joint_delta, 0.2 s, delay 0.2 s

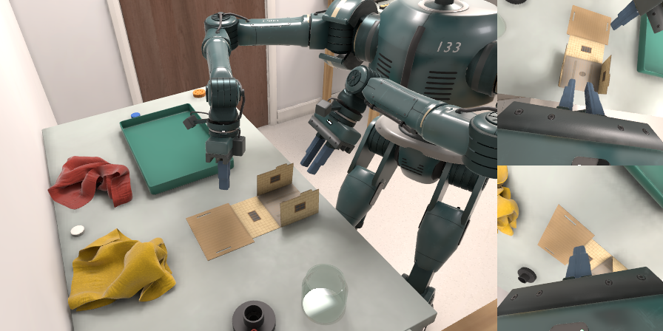R joints 93 52 -96 103 -94 74 -69, 506 -225 78, 21 11 -97, -84 -49 -23, 0. L joints 93 6 -94 120 -124 85 -85, 363 -93 109, 52 -25 -82, -38 -92 4, 20. Torso joints 334. Base. Camera 972 330 674, -56 -57 -61, -68 73 -5

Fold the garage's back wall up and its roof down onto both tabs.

R492419500386468509650501 L493440437532379549609527
